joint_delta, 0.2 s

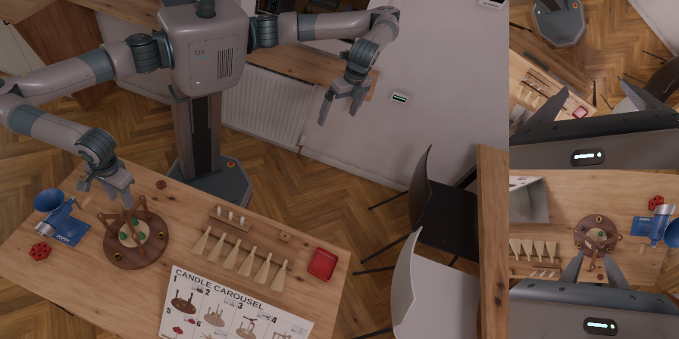R joints 104 76 -98 118 -85 93 95, 480 -446 291, 1 0 -100, -80 -60 -1, 50. L joints 116 58 -96 117 109 -98 59, 499 317 405, 0 0 -100, 0 100 0, 128. Torso joints 785. Base. Camera 1081 -379 1185, -50 33 -80, 44 89 10

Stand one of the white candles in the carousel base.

R510441491511514489568500 L500500500499500500499500 B500500500
